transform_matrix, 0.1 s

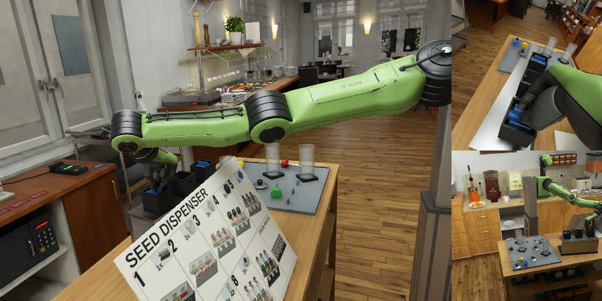R 188 -782 196, -10 -27 -96, -97 23 3, 0, tips 15 40 124, 23 53 126, 6 53 125, -10 43 56. Base. Camera 816 -318 519, -88 -37 -30, -36 93 -8
matrix: -0.210 -0.973 -0.099 0.188 -0.934 0.229 -0.274 -0.782 0.289 0.034 -0.957 0.196; gripper: 0.000; thumb: 0.015 0.040 0.124; index: 0.023 0.053 0.126; middle: 0.006 0.053 0.125; ring: -0.010 0.043 0.056
base: 0.000 0.000 0.000

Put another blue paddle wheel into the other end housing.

matrix: -0.211 -0.972 -0.099 0.188 -0.934 0.230 -0.273 -0.782 0.289 0.035 -0.957 0.196; thumb: 0.015 0.039 0.124; index: 0.024 0.053 0.126; middle: 0.006 0.052 0.125
